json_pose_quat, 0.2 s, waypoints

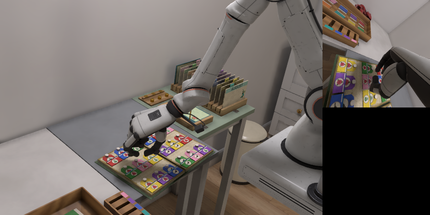R 498 280 62, 21 2 -98, 40 91 11, 4, tips 24 47 155, 25 85 157, 9 61 105, -14 57 94, -30 56 84. Base. Camera -253 1001 825, 60 -64 -48, -69 -72 9
{"arm": {"position": [0.498, 0.280, 0.062], "rotation": [0.102, 0.208, 0.972, 0.034], "gripper": 0.004, "thumb": [0.024, 0.047, 0.155], "index": [0.025, 0.085, 0.157], "middle": [0.009, 0.061, 0.105], "ring": [-0.014, 0.057, 0.094], "little": [-0.030, 0.056, 0.084]}, "base": [0.000, 0.000, 0.000]}

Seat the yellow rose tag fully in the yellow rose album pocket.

{"arm": {"position": [0.458, 0.304, 0.045], "rotation": [0.102, 0.225, 0.968, 0.035], "gripper": 0.002, "thumb": [0.024, 0.049, 0.154], "index": [0.025, 0.082, 0.156], "middle": [0.009, 0.061, 0.104], "ring": [-0.014, 0.057, 0.093], "little": [-0.029, 0.056, 0.084]}}
